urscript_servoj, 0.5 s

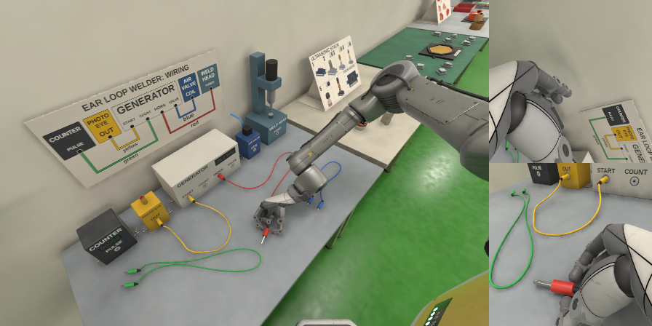R joints 66 60 -105 101 -142 -5 -90, 482 -125 7, -28 61 -74, 92 39 -4, 11, tips 17 32 122, 18 71 124, 7 47 80, -11 43 71. L joints 14 54 39 121 -107 82 -73, 534 385 475, 62 -77 -14, -66 -61 44, 104, tips 9 10 133, 25 -112 135, 6 -113 135, -11 -113 131. Torso joints 745. Base. Camera 248 144 704, 54 -45 -71, -70 -71 -7
servoj([1.1450, 1.0464, -1.8401, 1.7594, -2.4804, -0.0892, -1.5648]) # right
rq_move(229) # right
set_thumb([0.017, 0.032, 0.122]) # right
set_index([0.018, 0.071, 0.124]) # right
set_middle([0.007, 0.047, 0.080]) # right
set_ring([-0.011, 0.043, 0.071]) # right
servoj([0.2359, 0.9406, 0.6724, 2.1124, -1.8735, 1.4248, -1.2710]) # left
rq_move(0) # left
set_thumb([0.009, 0.010, 0.133]) # left
set_index([0.025, -0.112, 0.135]) # left
set_middle([0.006, -0.113, 0.135]) # left
set_ring([-0.011, -0.113, 0.131]) # left
set_torso([0.745])
set_base([0.000, 0.000, 0.0000])

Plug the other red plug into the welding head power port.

servoj([1.1377, 1.0425, -1.8364, 1.7552, -2.4807, -0.0896, -1.5670]) # right
rq_move(239) # right
set_thumb([0.017, 0.035, 0.123]) # right
set_index([0.018, 0.067, 0.124]) # right
set_middle([0.007, 0.048, 0.080]) # right
set_ring([-0.011, 0.043, 0.072]) # right
servoj([0.2367, 0.9404, 0.6711, 2.1111, -1.8742, 1.4242, -1.2714]) # left
set_base([0.000, 0.000, 0.0001])
